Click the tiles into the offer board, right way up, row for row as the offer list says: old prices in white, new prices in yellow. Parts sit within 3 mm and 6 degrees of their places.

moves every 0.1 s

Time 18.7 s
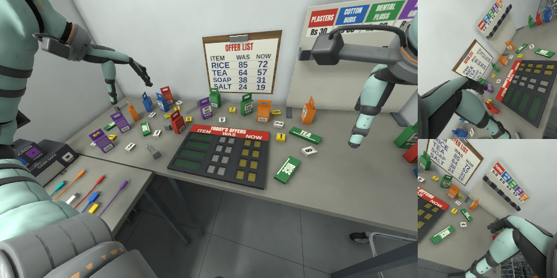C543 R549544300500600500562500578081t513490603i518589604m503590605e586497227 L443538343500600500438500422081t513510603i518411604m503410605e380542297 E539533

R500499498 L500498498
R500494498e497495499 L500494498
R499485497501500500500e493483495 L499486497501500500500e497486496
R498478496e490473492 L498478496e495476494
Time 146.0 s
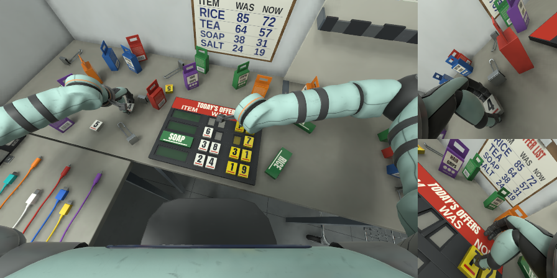C563 R526617331500600505526495597042t511512604i517567605m504567605e593558301 L420623347500600500497500400033t512484604i518439605m503439605e372565268 E500554

hold
R502509500t503496501i500503500m500503500 L501497501t503478494i499514496m501508498
R502501499t503491501i500507500m500507500 L501491501
R502492499t503490501 L501483500
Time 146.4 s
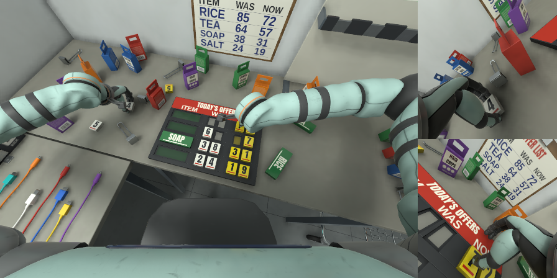C564 R526617330501600505526495597050t513509605i517571606m503571605e593557300 L420620347500600500497500400033t513484604i518439605m504439605e372564267 E500554

R504482499502501499500t502489501 L501470499
R509476498502502499500t500497500 L503458497
R521479497500505500500t499502500 L513453492501501500500
R534484499499509500500 L526454488500502500500
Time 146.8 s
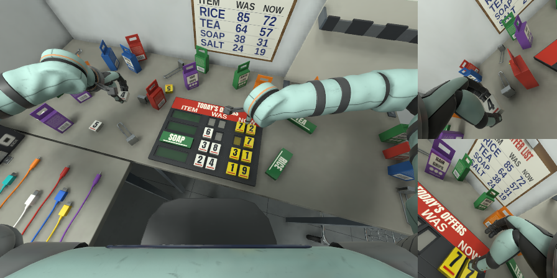C564 R533608330501600505531494595058t514503605i517574605m503574605e597551299 L424603345500600501496501400033t513484604i518439605m504439605e371555267 E500554

R544491500499511500500 L544460483499503500500
R550497501499512501500 L558468479500504500500
R552499501498513501500 L565482476500505500500
R552499501498513500500 L567493475499505500500
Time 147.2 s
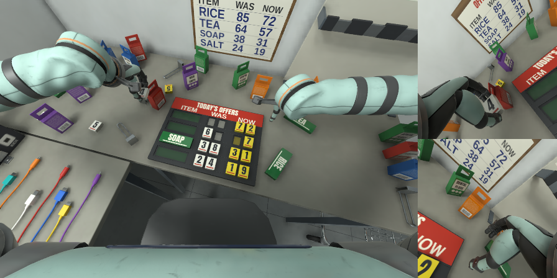C564 R554607331501600503549497587057t513505605i517574605m503574605e610546288 L449592335499600500490500401033t513484604i518439605m504439605e377553278 E500554

R552499500499513500500 L566498474499505499500
R551499500499513500500 L566501474500506499500
R545501500499512500500e514489478 L566508474500506500500
R537503500499509501500 L566517474500505500500
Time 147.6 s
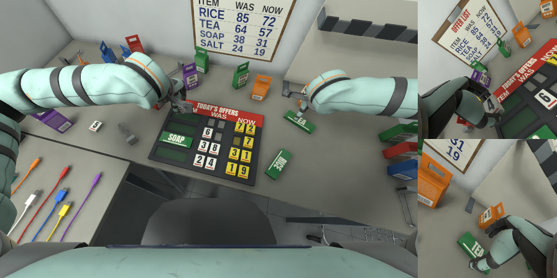C564 R575608332500600501564499577057t513505605i517574605m503574605e620542275 L479595325499600500481500402033t513484604i518439605m504439605e396557296 E500554

R524504500499506500500 L564527475500504499500
R512504499 L560535476500504499500
R504501500500501500500 L546536481500504499500
R500499499 L530533486500503499500
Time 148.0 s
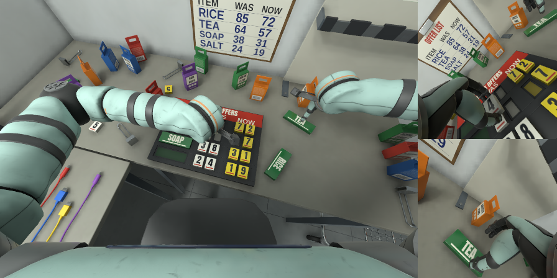C564 R581610332500600500567500574057t513505605i517574605m503574605e621541272 L502611316499600500476500403032t513484604i518439605m504439605e421568304 E500554

L515524492
L504513497
hold
L499500499
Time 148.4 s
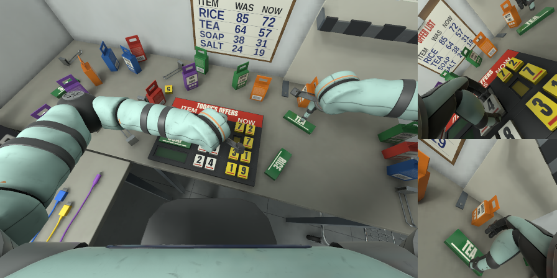C564 R581610332500600500567500574057t513505605i517574605m503574605e621541272 L505616315500600500475500403032t513484604i518439605m504439605e425574303 E500554

hold
hold
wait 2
R498498499 L498499499
R497498499 L497499499
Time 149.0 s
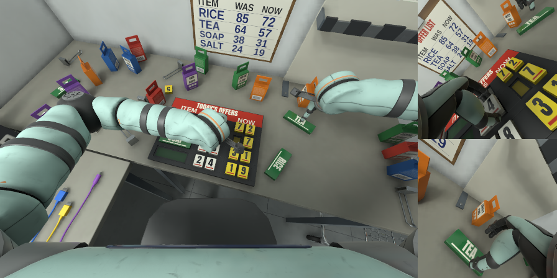C564 R580610332500600500567500574057t513505605i517574605m503574605e621541272 L505616315500600500475500403032t513484604i518439605m504439605e425574303 E500554

L497498499
hold
hold
R499508499t500499500i500499500m500498500 L499501500500501499500
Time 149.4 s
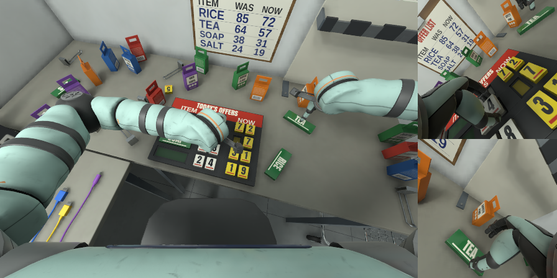C564 R580611332500600500567500574057t513505605i517574605m503574605e621541272 L504616315500600500475500403032t513484604i518439605m504439605e424574303 E500554

R499518499t500502500i500496500m500495500 L499503501t501478495
R499522499 L499505501
R500522499i500495500m500495500 L499506500
R499517499t499502500i500495500m500495500 L499505499
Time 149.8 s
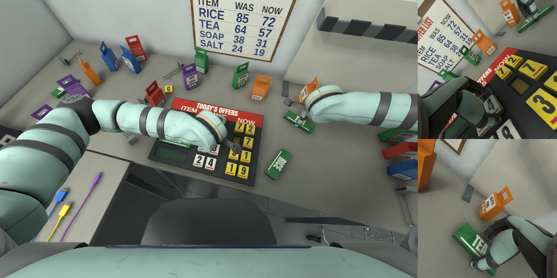C564 R580621332500600500567500574050t513506605i517569605m504568605e620546274 L504619315501600500474500403033t513484605i518439605m504439605e423575302 E500554

R499509499t499503500i500495500m500495500 L499503498
R499503498i500495500m500495500
Ri500495500m500495500 L499500499
Rt500503500i500495500m500495500
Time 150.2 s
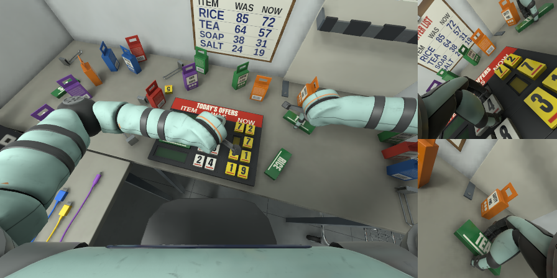C564 R580623332500600500567500574041t512509605i517563605m504562605e620548274 L504620315501600500474500403033t513484605i518440605m504439605e423576302 E500554

Ri500494500m500495500
Rt500504500i500494500m500495500
Rt500505500i500494500m500495500 L499500499500500500500
Rt500504499i500498499m500499499 Lt500483496i500510498m500505499
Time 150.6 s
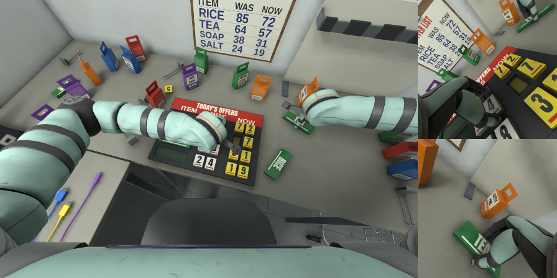C564 R580623332500600500567500574035t512510605i517558606m504557606e620548274 L504620315501600500474500403033t513484605i518440605m504439605e423576302 E500554

Rt501513498i500493498m500497498 L499499499t500494499i500503499m500502499
Rt502521496i500489496m500495497 Lt500501500i500499500m500499500
Rt502523496i500486496m500493498 L499498499t500501500i500499500m500499500
Rt502523495i499485496m500491498 Lt500502500i500498500m500498500
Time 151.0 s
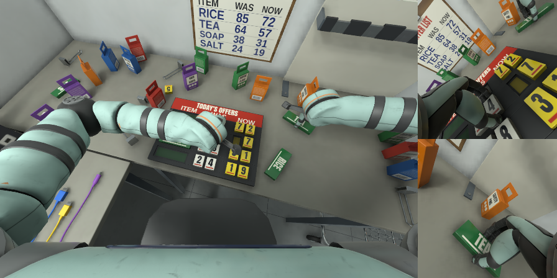C564 R580623332500600500567500574033t513512605i518557605m503558605e620548274 L504620315500600500474500403037t513487605i518438605m504437605e423576302 E500554

L499497499t500502500i500498500m500498500
L499495499t500504500i500496500m500495500
Rt501523495i500485495 L499491499t500502500m500496500
L500488501
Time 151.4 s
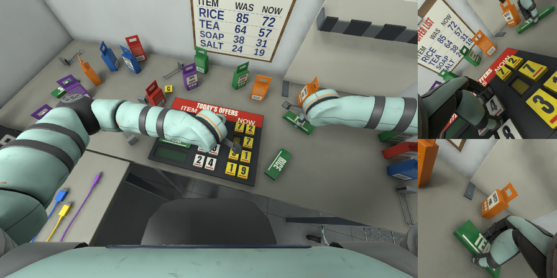C564 R580623332500600500567500574032t513512605i517557605m503557606e620548274 L504617315501600500474500403043t513489605i518434605m504433605e423575302 E500554

L503491512503500499500
L505496521506500498500
L503502515t500499500
L500507505
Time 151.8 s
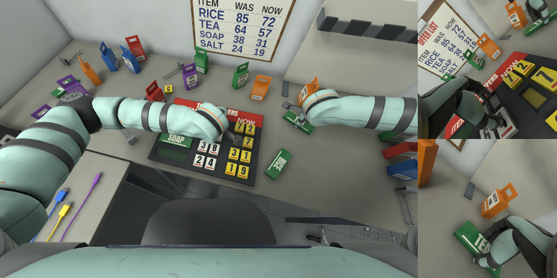C564 R580623332500600500567500574032t513512605i518557605m503557605e620548274 L506617322502600505474506404044t513490605i518434605m504433605e424574303 E500554

L499509500501500500500
L499512498
L499512499
hold
